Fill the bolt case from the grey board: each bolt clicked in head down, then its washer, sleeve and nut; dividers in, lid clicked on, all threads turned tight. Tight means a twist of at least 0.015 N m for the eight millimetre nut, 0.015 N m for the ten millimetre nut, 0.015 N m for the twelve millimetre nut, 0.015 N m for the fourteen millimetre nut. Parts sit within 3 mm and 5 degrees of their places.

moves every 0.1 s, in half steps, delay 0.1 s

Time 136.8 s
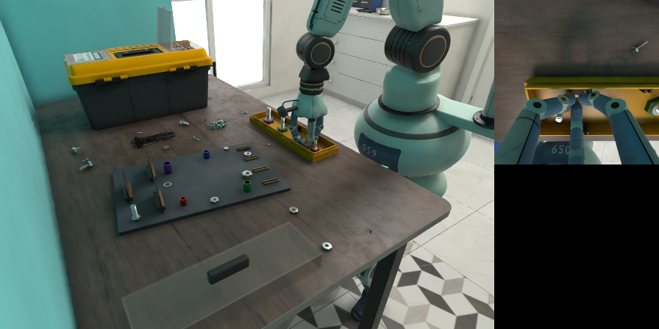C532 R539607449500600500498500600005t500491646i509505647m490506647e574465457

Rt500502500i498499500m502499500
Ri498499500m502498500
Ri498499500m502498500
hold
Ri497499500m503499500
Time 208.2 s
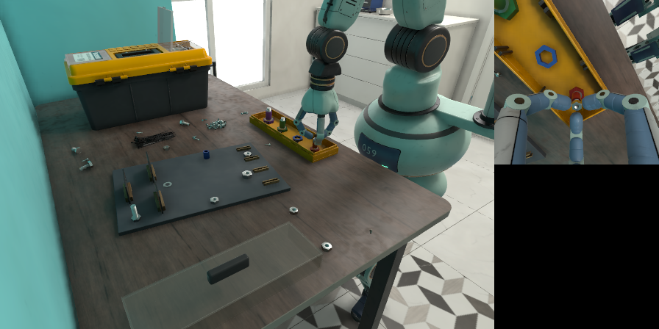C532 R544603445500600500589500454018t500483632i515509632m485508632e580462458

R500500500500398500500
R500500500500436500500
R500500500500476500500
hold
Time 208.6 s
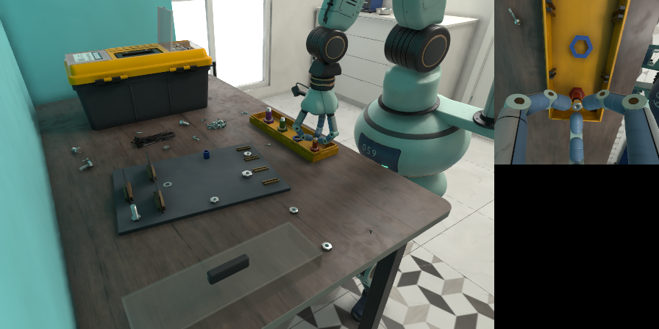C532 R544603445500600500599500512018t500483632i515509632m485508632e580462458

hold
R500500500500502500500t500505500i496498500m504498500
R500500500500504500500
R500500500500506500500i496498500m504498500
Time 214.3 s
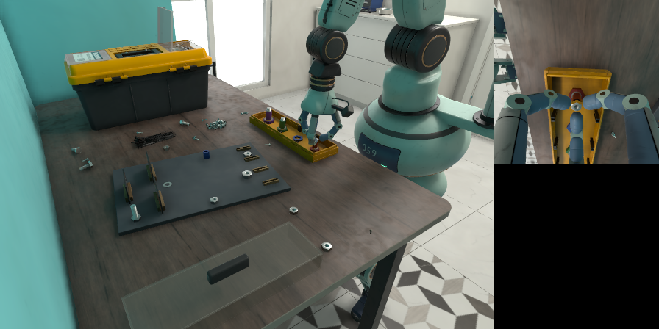C532 R545603445500600500404500473019t500483633i515509633m485508633e580462458

R500500500500390500500
R500500500500390500500
R500500500500390500500
R500500500501390499500
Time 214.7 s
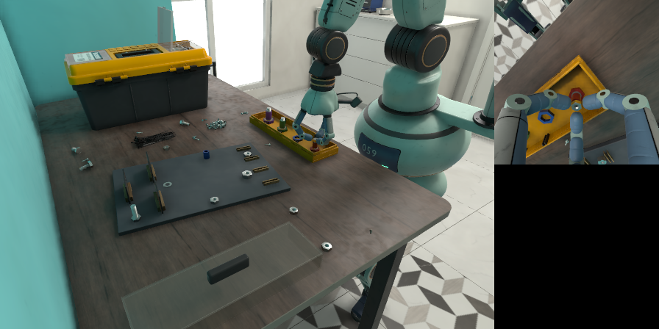C532 R545603445500600500455500411019t500483633i515509633m485508633e580462458

R500500500501390499500
R500500500500388500500
R500500500499388499500
R500500500500388500500
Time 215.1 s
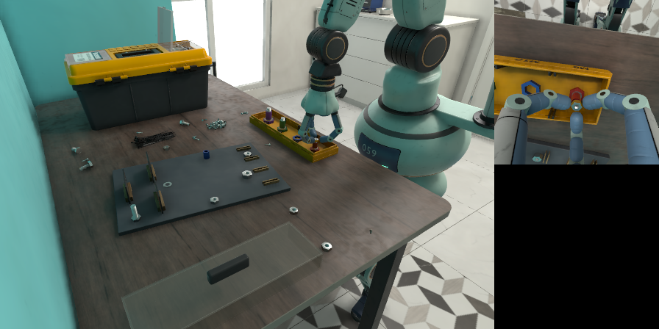C532 R545603445500600500536500407019t500483633i515509633m485508633e580462458

R500500500500390500500
R500500500500392500500
R500500500500390500500
R500500500500390500500
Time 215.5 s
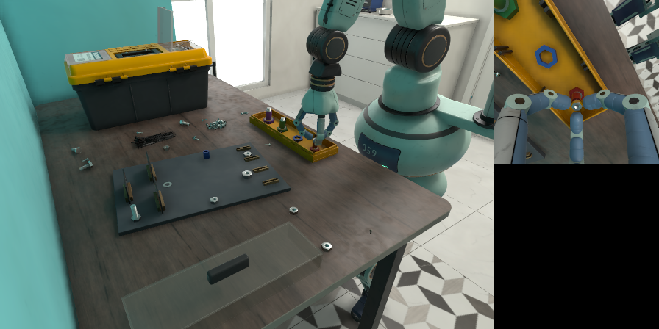C532 R545603445500600500593501463019t500483633i515509633m485508633e580462458

R500500500500396500500
R500500500500436500500
R500500500500478500500
R500500500500496500500
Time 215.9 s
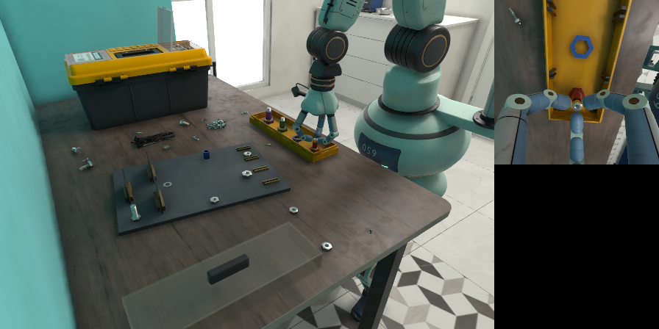C532 R545603445499600500599500512019t500483633i515509633m485508633e580462458

hold
hold
R500500500500502500500t500505500i495497500m504498500
R500500500500504500500
R500500500500506500500t500505500m504497500
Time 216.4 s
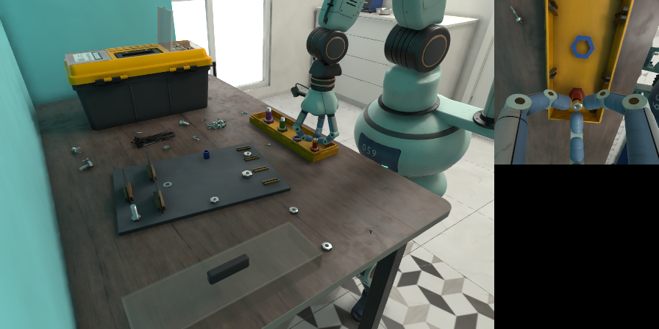C532 R544603445499600500599500513017t500484633i515509633m486508633e580462458

R500500500500512500500t500504500m504497500
R500500500500548500500t500500499i498499498m501499499
R500502500500588500500t500502498i495497497m504498497
R500502500500606500500t500503497i494496496m505498496
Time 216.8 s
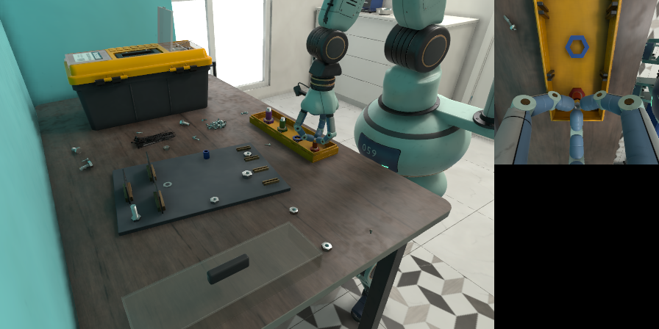C532 R544603445500600500600501495010t500488633i512507633m489506633e580462458

R500502500500610500500i495497497m504498497
R500502500500612500500
R500502500500610500500
R500502500500610500500
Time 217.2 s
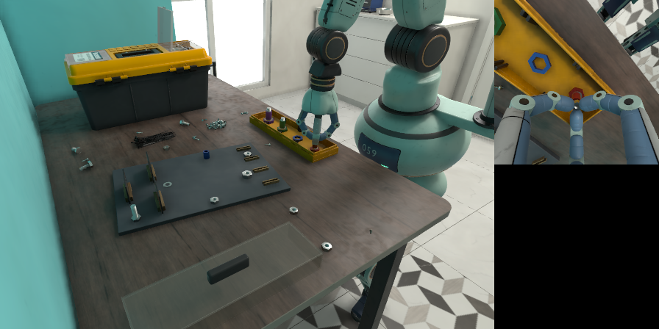C532 R545603445500600500564500424009t500487632i511507633m489506632e580462458

R500502500500610500500
R500502500500610500500
R500502500500610500500
R500502500500610500500
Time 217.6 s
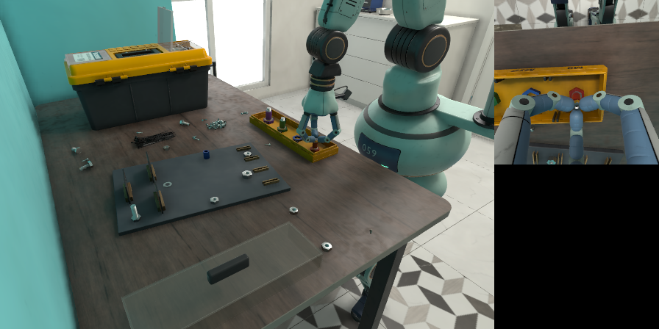C532 R545603445500600500487500401009t500487632i511507633m489506632e580462458

R500502500500612500500
R500502500500612500500
R500502500500612500500
R500502500500610500500
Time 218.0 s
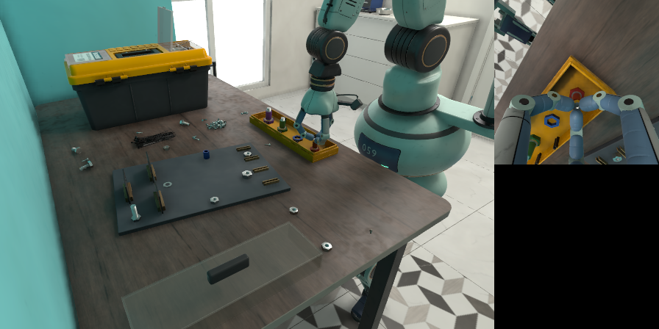C532 R545603445500600500413500451009t500487632i511507633m489506632e580462458

R500502500500610500500
R500502500500610500500
R500502500500612500500
R500502500501612501500
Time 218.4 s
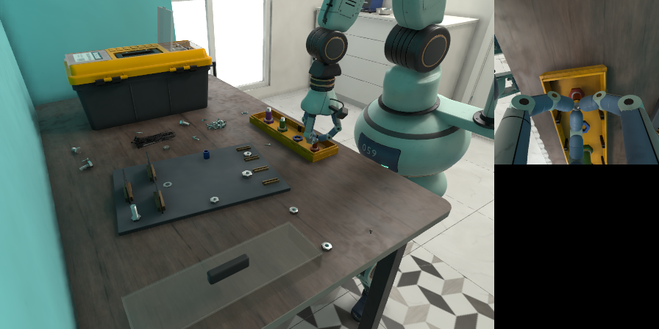C532 R545603445500600500402500521009t500487632i511507633m489506632e580462458

R500502500501610501500
R500502500499610501500
R500502500499612501500
R500502500500612500500
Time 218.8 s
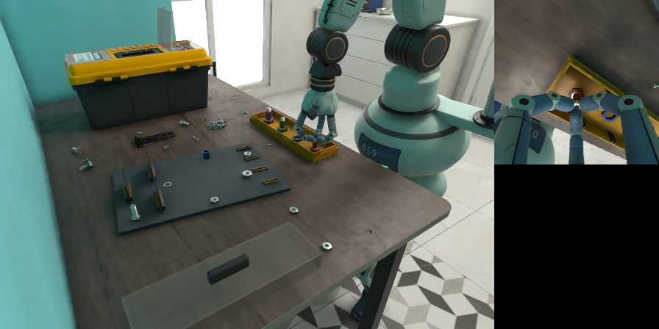C532 R545603445500600500450500587009t500487632i511507633m489506632e580462458

R500502500500610500500
R500502500500612500500
R500502500500612500500
R500502500501612501500
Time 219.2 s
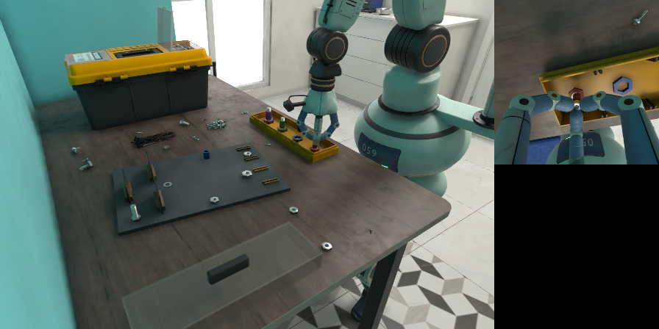C532 R545604445500600500531500595009t500487632i511507633m489506632e580462458

R500502500501602501500
R500502500500562500500
R500500500500522500500i496496497m505499497
hold
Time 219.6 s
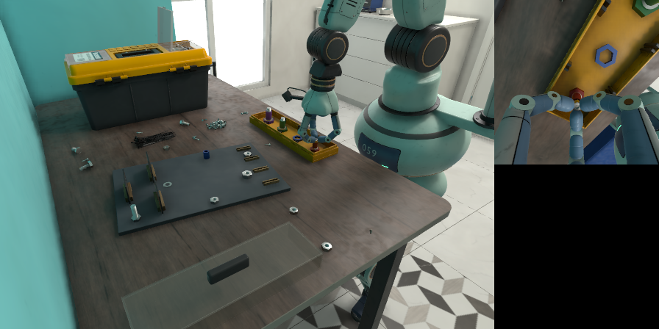C532 R545604445500600500585500553009t500487632i511507633m489506632e580462458

R500502500
Rt500502499i497497498m504498498
R500502500500498500500t500501499i499499499m501499499
R500502500500496500500t500499500i501501500m499501500
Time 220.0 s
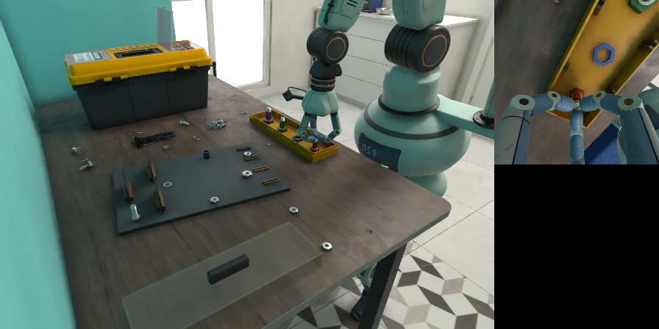C532 R545603445499600501585500552009t500487632i511506633m489506632e580462457

R500502500500494500500t500497500i503502500m497502500
R500502500500488500500t500496500i504502500m496502500
R500500500500452500500
R500500500500412500500t500498500
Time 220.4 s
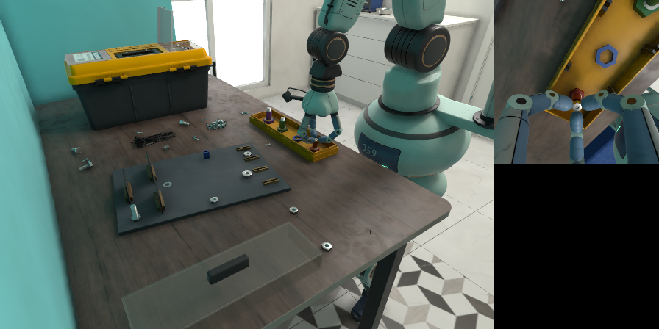C532 R545604445499600501580500560016t500484632i514508632m486508632e580462457

R500500500500392500500
R500500500501388499500
R500500500501390499500
R500500500499390499500
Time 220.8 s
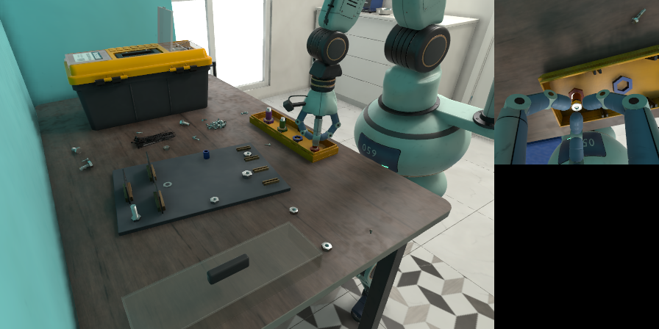C532 R545604445499600501513499599018t500483632i515509633m485508632e580462457

R500500500499388499500m500501501
R500500500500390500500
R500500500500390500500
R500500500501388499500
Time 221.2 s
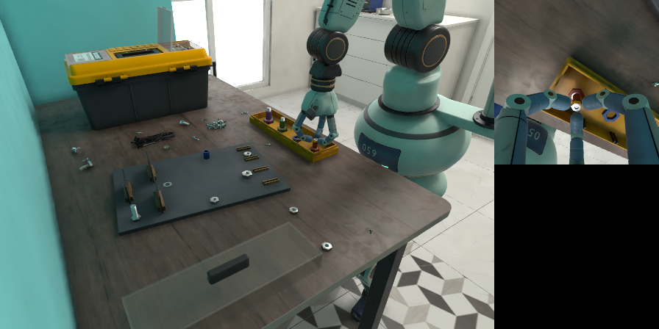C532 R545604445499600500435499576019t500483632i515509633m485509633e580462457

R500500500501388499500
R500500500500390500500
R500500500500390500500
R500500500500390500500
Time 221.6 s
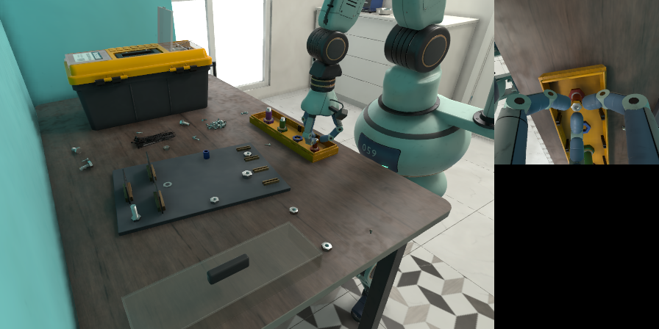C532 R545604445499600500400499493019t500483632i515509633m485509633e580462457

R500500500501388499500
R500500500501388499500
R500500500501390499500
R500500500500390500500
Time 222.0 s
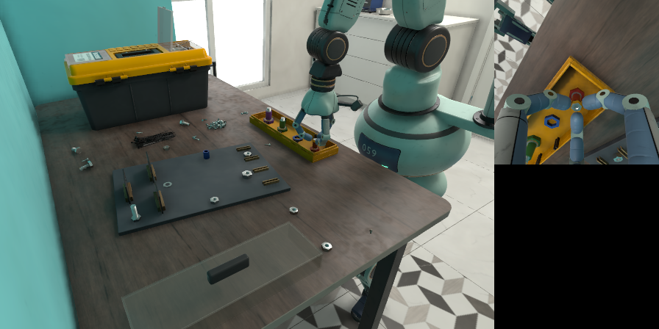C532 R545604445499600501438500421019t500483632i515509633m485509633e580462457

R500500500499388499500
R500500500501388499500
R500500500501390499500
R500500500500390500500
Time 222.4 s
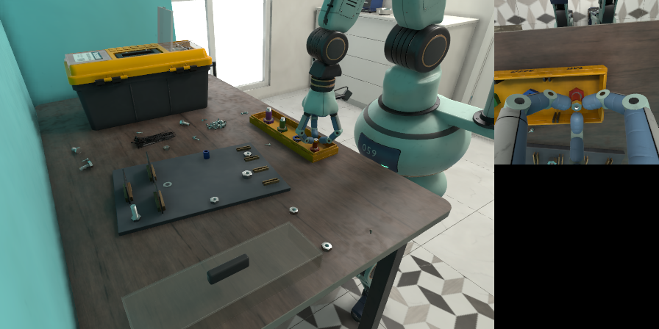C532 R545604445500600501517501401019t500483632i515509633m485509633e580462457

R500500500500390500500
R500500500500388500500
R500500500500390500500
R500500500500390500500
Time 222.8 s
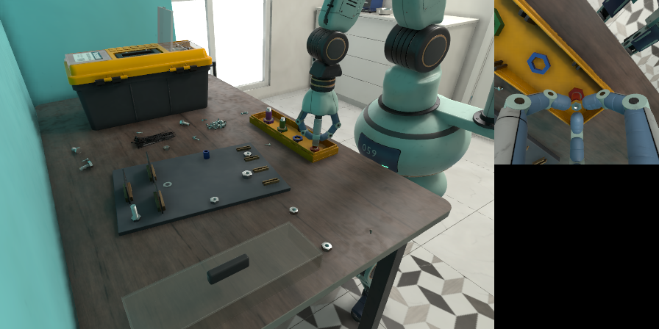C532 R545604445499600500579501438019t500483632i515509633m485509633e580462457

R500500500501390499500
R500500500501398499500
R500500500500436500500
hold
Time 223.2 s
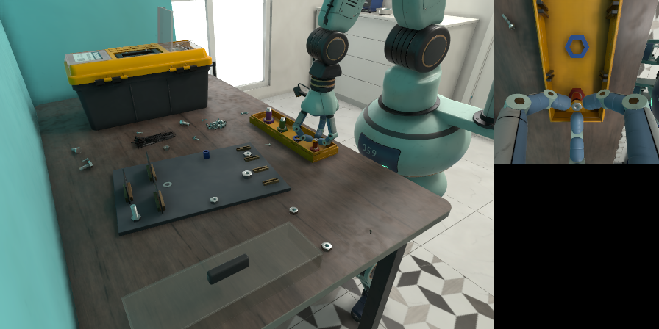C532 R545604445500600501600500509019t500483632i515509633m485509633e580462457

hold
R500500500500500500500
hold
Rt500505501i496498500m504497500
R500500500500502500500
R500500500500504500500i496498500m505497500
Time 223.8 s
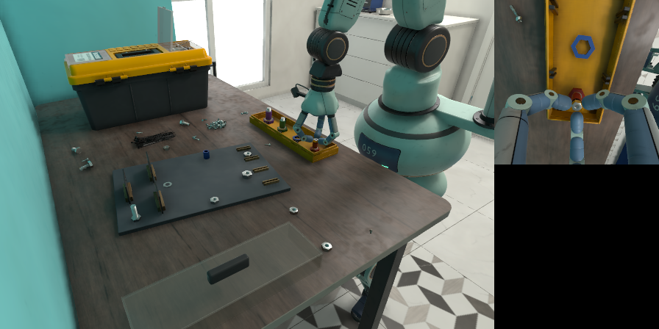C532 R545604445499600501599501513013t500486633i513507633m487507633e580462457

R500500500500506500500t500500499i496497500m505497500
R500500500500512500500i499500500m505497500
R500502500500548500500t500502498i498499498m502499497
R500502500500588500500t500505498i495498496m505497495
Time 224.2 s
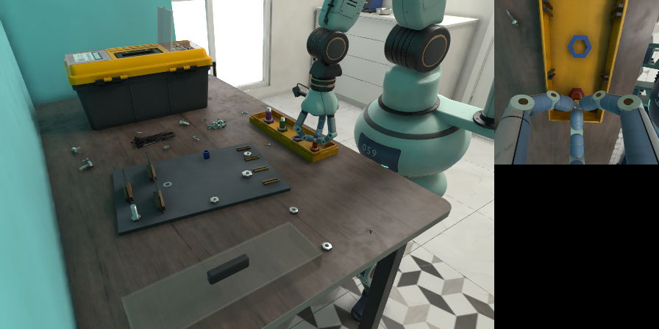C532 R545604445499600501600501496009t500487632i511506633m490506634e580462457

R499502501500608500500t500506497i493496495m507496494
R499500501500610500500t500503499i496498498m503498498
R500502500499610501500
R500502500499610501500
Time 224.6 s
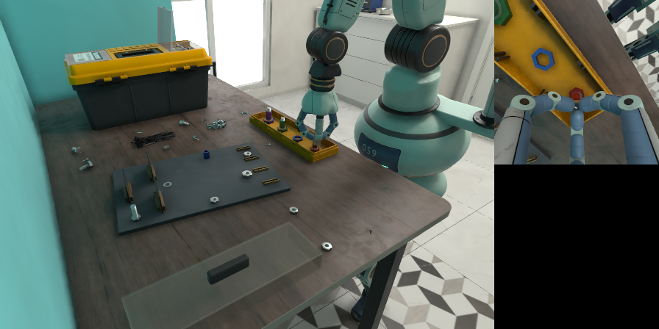C532 R544604445500600500573501431008t500488632i511506632m490506632e580462457

R500502500500610500500
R500502500500610500500
R500502500500610500500
R500502500500610500500
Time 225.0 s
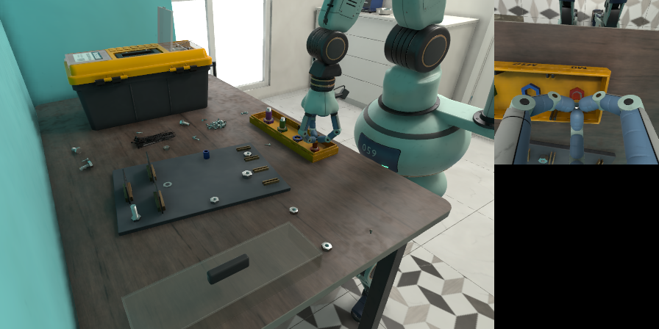C532 R544604445499600500488500401008t500488632i511506632m490506632e580462457

R500502500500610500500
R500502500500610500500
R500502500499612501500
R501502499499612501500
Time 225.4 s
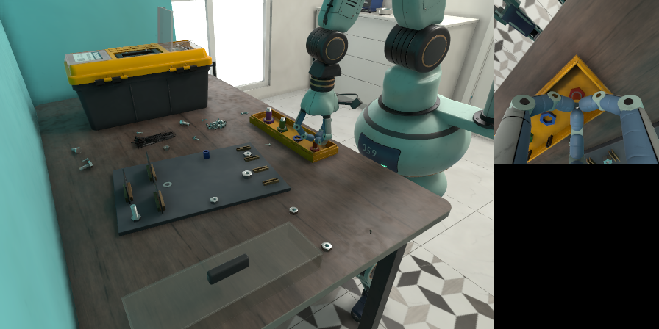C532 R544604445499600500418500442008t500488632i511506632m490506632e580462457

R501502499500610500500
R500502500500610500500
R500502500500610500500
R500502500499610501500t500503498
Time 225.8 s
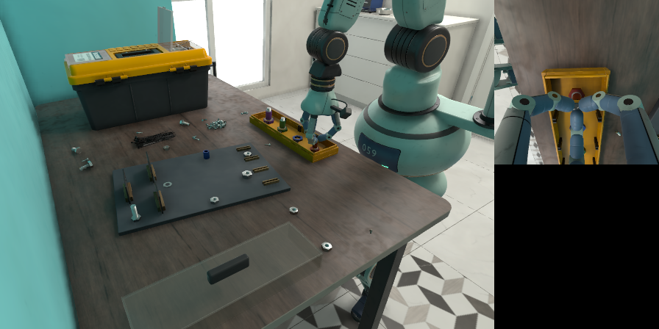C532 R545604445500600500402500521008t500488632i510506632m490506632e580462457

R500502500499610501500
R500502500500610500500
R500502500500612500500
R500502500500612500500
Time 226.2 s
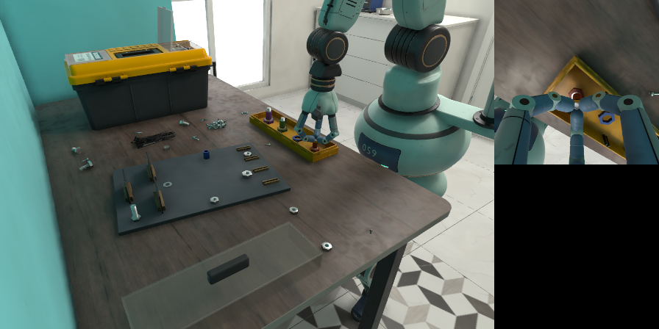C532 R545604445500600500441499581008t500488632i510506632m490506632e580462457

R500502500500610500500
R500502500500610500500
R500502500501610501500
R500502500501610501500
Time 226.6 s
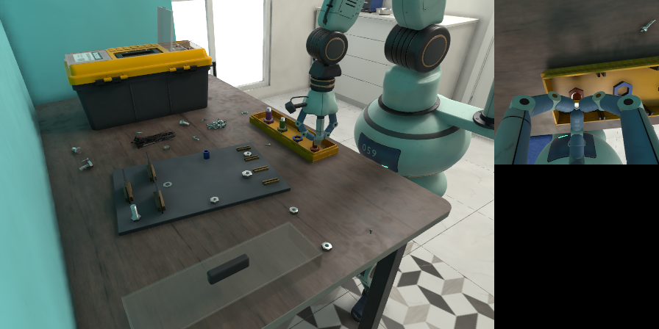C532 R545604445500600500520500598008t500488632i510506632m490506632e579462457

R500502500499610501500i496499498m502498499
R500502500499604501500
R500502500500566500500
hold
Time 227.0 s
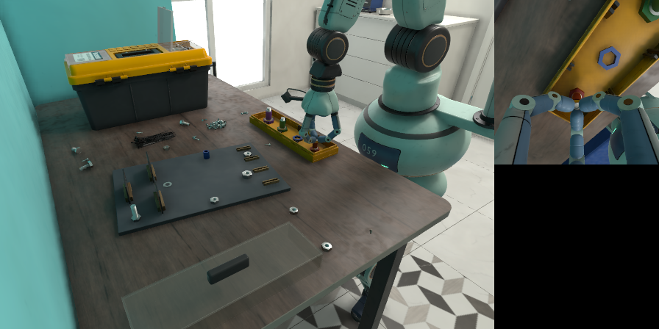C532 R545604445499600500582500557008t500488632i510506632m490506632e580462457

Rt500504497i495498497m503498498
Rt500505497i494498496m504497498
Rt500504497i496498497m503498498
Rt500501499i498499499m501499499
R500502500500496500500t500499500i501500500m499500500
R500502500500494500500t500496500i503502500m497502500
R500502500500486500500t500495500i504502500m496502500
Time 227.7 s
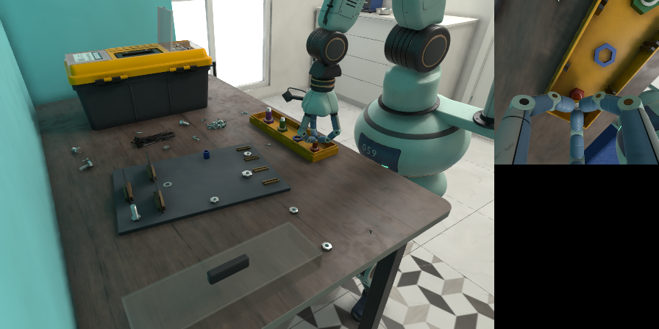C532 R545604445500600500584500554008t500488631i510506632m490506632e579462457

R500500500500450500500
R500500500500412500500m497502500
R500500500500394500500t500499501i502501501
R500500500500390500500
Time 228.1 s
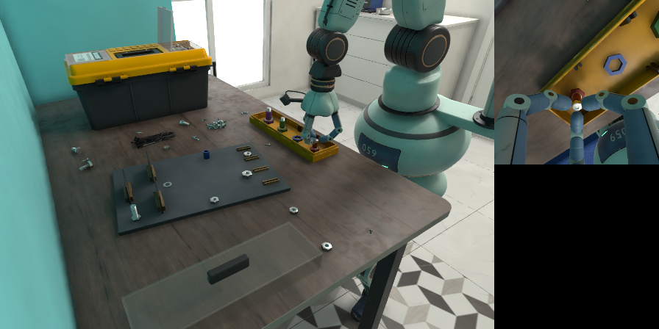C532 R545604445499600500559500581017t500483632i514508632m486508632e579462457

R500500500500388500500
R500500500500390500500
R500500500501392499500
R500500500501390499500
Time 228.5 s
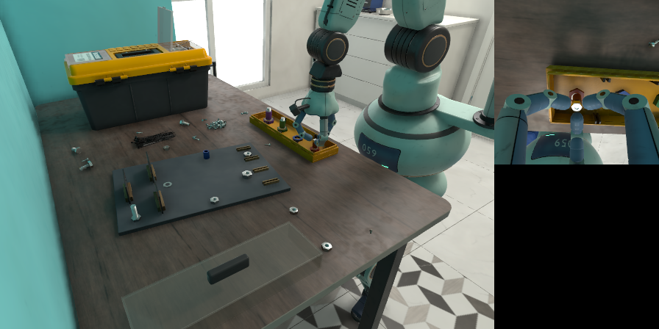C532 R545604445499600500471499596019t500483632i515509633m485509632e579462457

R500500500500390500500
R500500500500390500500
R500500500501390499500
R500500500500388497500
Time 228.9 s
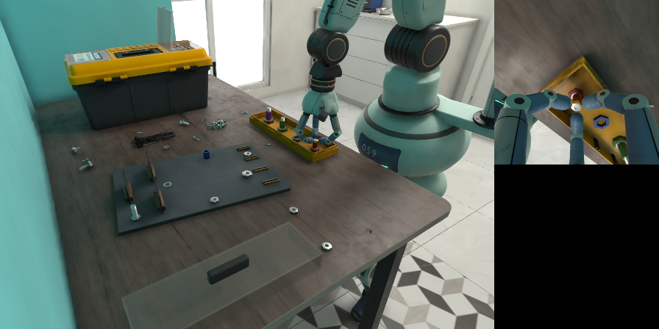C532 R545604445499600500415499552019t500483632i515509633m485509632e579462457

R500500500499388499500
R500500500500390500500
R500500500500390500500
R500500500500390500500
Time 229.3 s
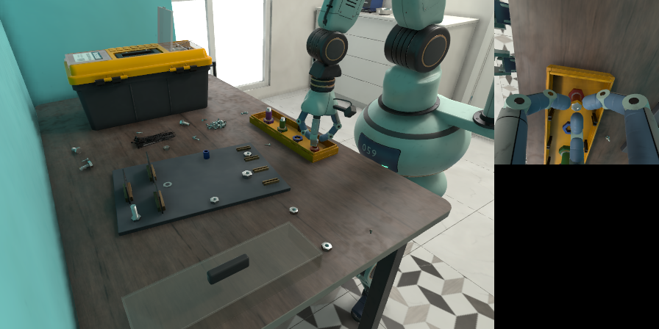C532 R545604445499600500404499472019t500483632i515509633m485509632e579462457

R500500500501390499500
R500500500501390499500
R500500500500390500500
R500500500500390500500
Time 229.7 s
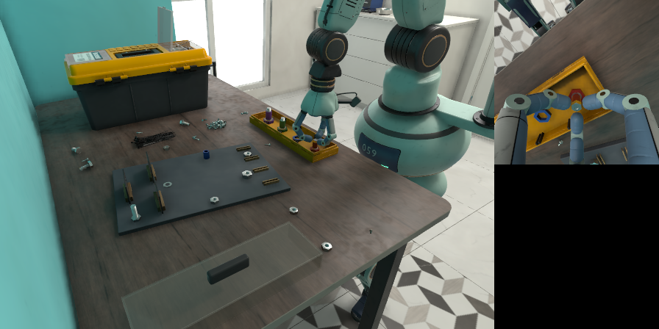C532 R545604445500600500465500406019t500483632i515509633m485509632e579462457

R500500500500390500500
R500500500500388500500
R500500500501390499500
R500500500501390499500
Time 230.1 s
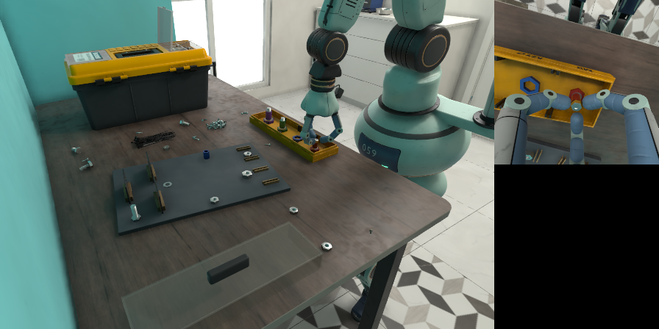C532 R545604445499600500537500407019t500483632i515509633m485509632e579462457

R500500500500390500500
R500500500500390500500
R500500500500390500500
R500500500500398500500
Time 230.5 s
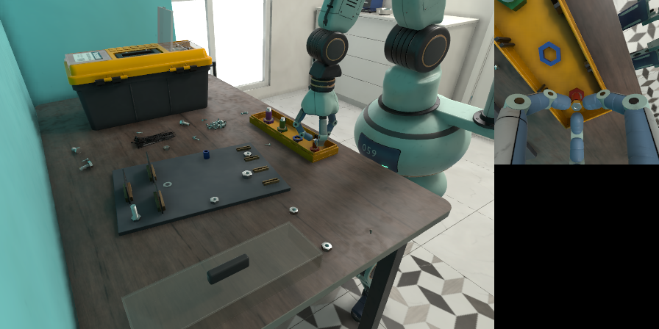C532 R545604445500600501597501474019t500483632i515509633m485509632e579462457

R500500500500436500500
hold
hold
hold
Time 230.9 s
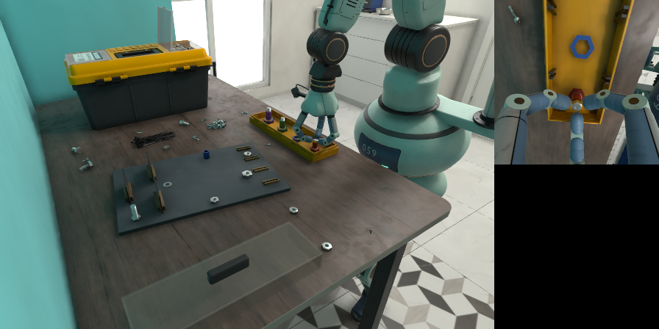C532 R545604445499600500599501512019t500483632i515509633m485509632e579462457

R500500500500502500500t500505500i496497500m504497500
R500500500500504500500
R500500500500504500500t500505500i495497500
R500500500500512500500t500504500i495497500m504498500
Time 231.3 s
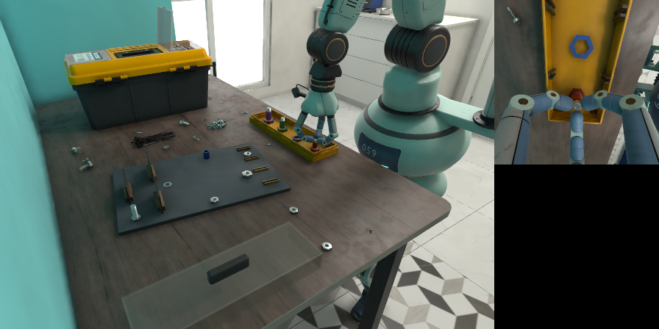C532 R545604445499600500599501510011t500487633i512507633m488507632e579462457

R500500500500550500500t500499500i500500499m504498500
R500500500500588500500t500501498i497498497m502499498
R500502500500606500500t500503497i494497495m504498496
R500502500500610500500
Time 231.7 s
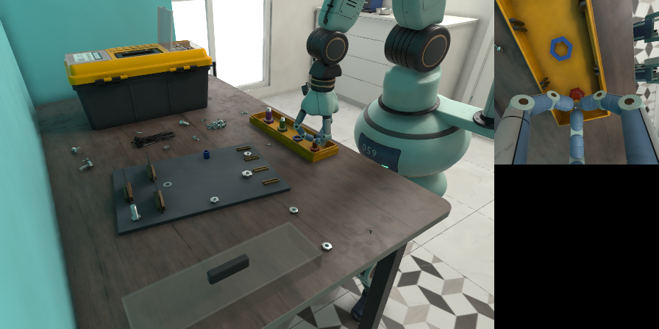C532 R545604445500600500594501466010t500487632i512506633m489506632e580462457

R500502500500612500500i495497498m503498498
R500502500500610500500
R500502500500610500500
R500502500499610501500
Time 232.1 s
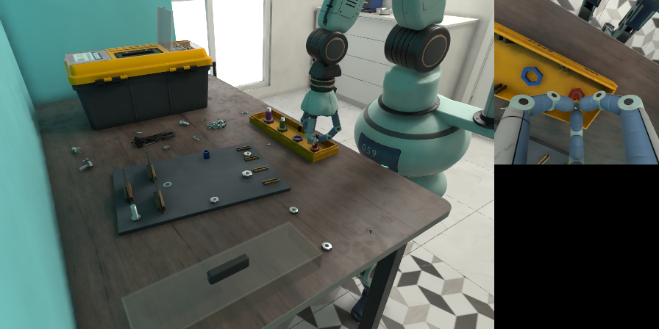C532 R545604445500600500528500404010t500487632i511506633m489506632e579462457

R500502500500610503500
R500502500500612500500
R500502500500610500500
R500502500500610500500t500504498i495497497m505497497
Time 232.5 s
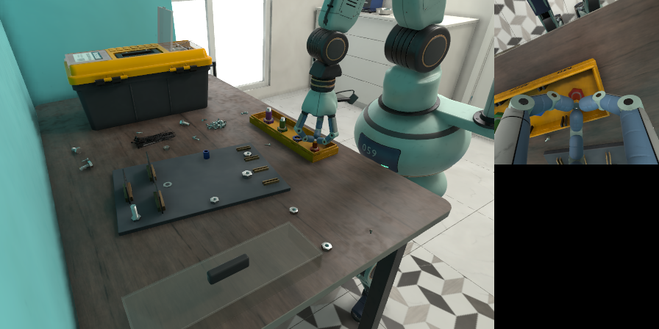C532 R545604445499600500448500415010t500487632i511506633m489506632e579462457

R500502500500610500500
R500502500500610500500t500505498i494496496m506497496
R500502500499610501500
R500502500499612501500t500506497i493495495m507496495
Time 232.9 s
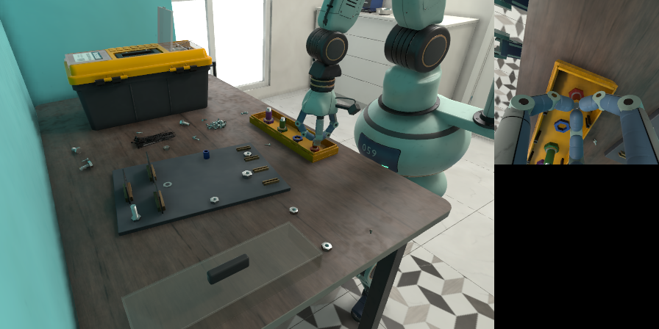C532 R545604445500600501405500470009t500487632i511506633m489506632e579462457

R500502500500610500500i492494494m508495494
R500502500500608500500
R500502500500610500500t500507496i491493493m510494493
R500502500499612501500
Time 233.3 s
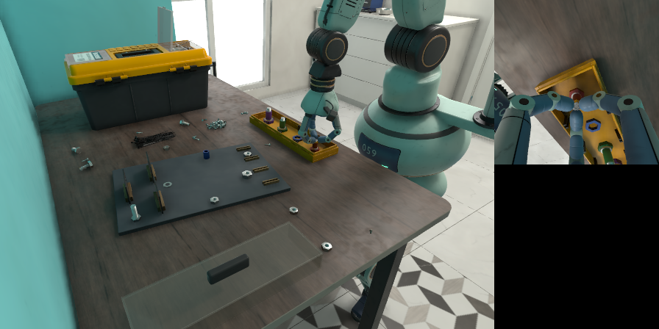C532 R545604445500600500413500550009t500487632i511506633m489506632e579462457

R500502500500612503500
R500502500500610500500
R500502500500610500500
R500502500500610500500
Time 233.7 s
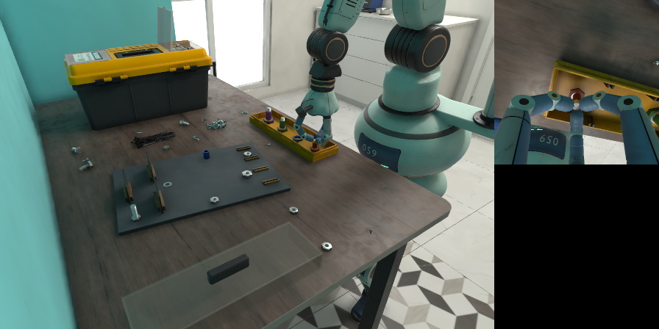C532 R545604445500600500479500598009t500487632i511506633m489506632e579462457

R500502500500610500500
R500502500500610500500
R500502500501610501500
R500502500501602501500
